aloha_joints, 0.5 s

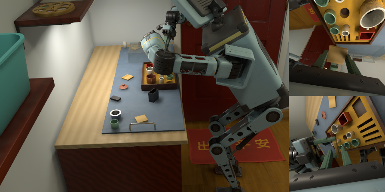R joints 134 59 -83 127 -71 55 83, 444 -108 184, 19 68 -71, -18 -68 -71, 27. L joints 136 23 -93 99 129 -52 141, 454 -76 162, -19 -69 -70, 96 -26 0, 55. Torso joints 319. Base. Camera 204 1681 931, 18 -84 -52, -98 -17 -7
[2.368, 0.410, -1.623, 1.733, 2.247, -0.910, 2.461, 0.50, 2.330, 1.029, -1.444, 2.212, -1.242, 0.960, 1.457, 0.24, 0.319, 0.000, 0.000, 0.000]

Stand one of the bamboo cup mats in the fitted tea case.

[2.368, 0.410, -1.622, 1.734, 2.247, -0.910, 2.461, 0.41, 2.309, 0.994, -1.464, 2.213, -1.296, 0.929, 1.489, 0.24, 0.319, 0.000, 0.000, 0.000]
